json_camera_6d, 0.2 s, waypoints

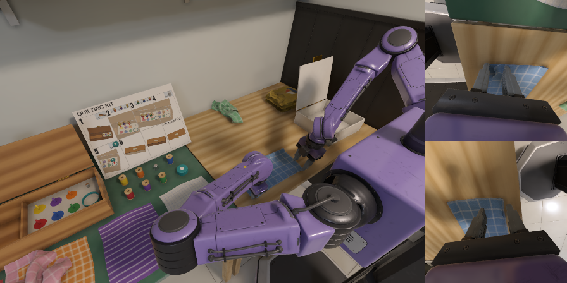R 376 91 897, -9 67 74, 47 68 -56, 44. L 151 194 815, 8 57 82, -47 -70 53, 30. Base. Camera 717, -2 -74 -67
{"right": {"position": [0.376, 0.091, 0.897], "rotation": [0.876, -0.301, 0.376, 0.474, 0.677, -0.562], "gripper": 0.044}, "left": {"position": [0.151, 0.194, 0.815], "rotation": [-0.877, 0.429, -0.216, -0.475, -0.701, 0.533], "gripper": 0.030}, "base": [0.000, 0.000, 0.000]}

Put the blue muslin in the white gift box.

{"right": {"position": [0.374, 0.075, 0.892], "rotation": [0.929, -0.228, 0.292, 0.367, 0.685, -0.630], "gripper": 0.044}, "left": {"position": [0.149, 0.185, 0.807], "rotation": [-0.870, 0.439, -0.225, -0.484, -0.673, 0.559], "gripper": 0.030}, "base": [0.000, 0.000, 0.000]}
